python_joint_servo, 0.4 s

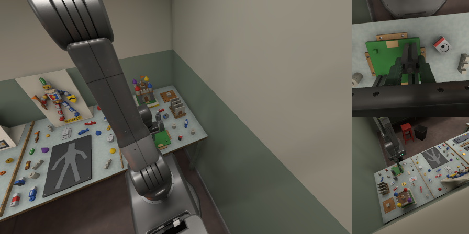R joints -7 30 135 -2 16 10, 288 -38 102, 0 -1 -100, 0 100 -1, 27. Torso joints 488. Base. Camera -99 -30 744, 58 -25 -77, -39 -92 0
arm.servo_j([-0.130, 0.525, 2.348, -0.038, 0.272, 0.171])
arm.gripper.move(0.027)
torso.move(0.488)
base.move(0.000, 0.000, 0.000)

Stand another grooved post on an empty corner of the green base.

arm.servo_j([-0.131, 0.535, 2.347, -0.038, 0.265, 0.171])
arm.gripper.move(0.015)
